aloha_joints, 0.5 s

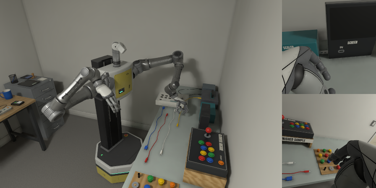R joints 4 84 49 131 -92 101 -121, 381 -381 333, 18 18 -97, 94 -33 12, 104, tips 9 -10 133, 25 112 135, 7 113 135, -11 113 131. L joints 93 63 -104 120 -143 55 -37, 606 161 64, 24 -46 -86, -87 -49 2, 9, tips 17 -33 122, 18 -69 124, 7 -47 80, -11 -43 72. Torso joints 642. Base. Camera 1080 -1024 904, -53 71 -47, 80 60 -1
[1.622, 1.100, -1.814, 2.095, -2.495, 0.958, -0.654, 0.09, 0.017, -0.033, 0.122, 0.018, -0.069, 0.124, 0.007, -0.047, 0.080, -0.011, -0.043, 0.072, 0.063, 1.461, 0.853, 2.294, -1.612, 1.757, -2.114, 1.00, 0.009, -0.010, 0.133, 0.025, 0.112, 0.135, 0.007, 0.113, 0.135, -0.011, 0.113, 0.131, 0.642, 0.000, 0.000, 0.000]

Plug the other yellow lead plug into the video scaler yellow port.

[1.578, 1.019, -1.791, 2.044, -2.586, 0.834, -0.715, 0.09, 0.017, -0.033, 0.122, 0.018, -0.068, 0.124, 0.007, -0.047, 0.079, -0.011, -0.043, 0.072, 0.063, 1.459, 0.854, 2.295, -1.611, 1.758, -2.114, 1.00, 0.009, -0.010, 0.133, 0.025, 0.112, 0.135, 0.007, 0.113, 0.135, -0.011, 0.113, 0.131, 0.642, 0.000, 0.000, 0.000]
